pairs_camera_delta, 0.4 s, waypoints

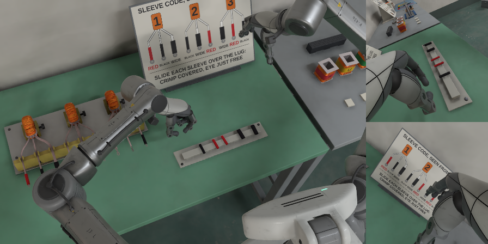R 210 -217 1215, -6 53 85, -49 -76 44, 104, tips 9 -10 133, 25 112 135, 7 113 135, -11 113 131. L -7 34 1322, 6 71 70, -90 34 -27, 5, tips 17 -36 123, 19 -66 124, 7 -47 80, -11 -43 71. Base. Camera 1211, 6 -53 -85

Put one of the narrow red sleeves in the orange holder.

R: position x=+0 y=+0 z=+0 rotation rx=-0.1 ry=-0.1 rz=+0.0 | L: position x=+105 y=+5 z=+33 rotation rx=-0.1 ry=-1.4 rz=-0.6 grip=+1 thumb thumb_x=+0 thumb_y=+0 thumb_z=+0 index index_x=+0 index_y=+0 index_z=+0 middle middle_x=+0 middle_y=+0 middle_z=+0 ring ring_x=+0 ring_y=+0 ring_z=-1 | base forward=+0 left=+0 turn_left=+0.0
